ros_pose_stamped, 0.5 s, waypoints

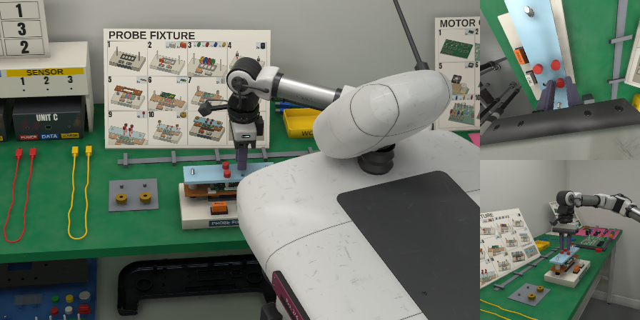R 711 -12 112, 0 0 -100, 97 -26 0, 22. Camera -642 568 1205, 74 -32 -60, -37 -93 3
pose: {position: {x: 0.7110, y: -0.0121, z: 0.1123}, orientation: {x: -0.793, y: -0.610, z: 0.000, w: 0.002}}
gripper: {position: 0.0218}

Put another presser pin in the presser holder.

pose: {position: {x: 0.7121, y: -0.0127, z: 0.1082}, orientation: {x: -0.792, y: -0.610, z: -0.001, w: 0.002}}
gripper: {position: 0.0178}
